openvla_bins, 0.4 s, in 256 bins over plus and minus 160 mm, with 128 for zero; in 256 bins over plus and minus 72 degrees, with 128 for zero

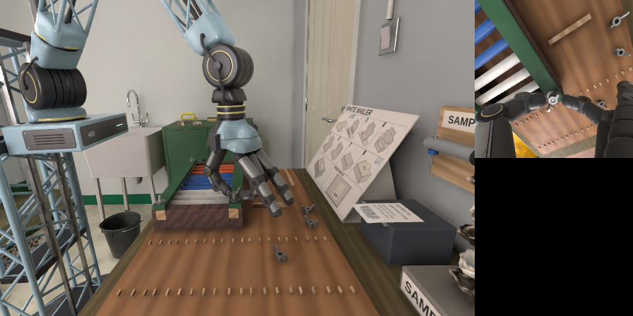R -4 86 565, 5 96 27, 81 12 -57, 26, tips 0 -26 158, 30 117 164, 0 24 160, -30 117 164. Camera 322, -5 -96 -27

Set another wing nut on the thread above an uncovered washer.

128 125 127 128 128 128 44 128 128 128 128 130 126 128 128 128 128 131 126
